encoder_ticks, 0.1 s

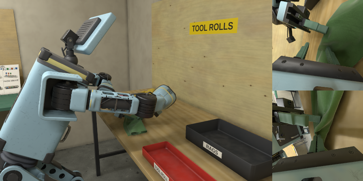R joints 109 14 -84 60 124 -111 -32, 476 -68 53, -75 18 -63, 64 0 -76, 2. L joints 110 23 -108 130 1 -84 17, 480 -8 59, 84 -35 -41, -43 1 -90, 57. Torso joints 346. Base. Camera 11 -1136 501, 37 90 -24, 92 -39 -2
3287,2211,1093,2735,3454,788,1685,2,3301,2309,823,3528,2062,1087,2246,57,346,0,0,2048

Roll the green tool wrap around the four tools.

3287,2211,1093,2734,3454,788,1684,0,3310,2311,835,3539,2078,1079,2239,57,346,0,0,2048
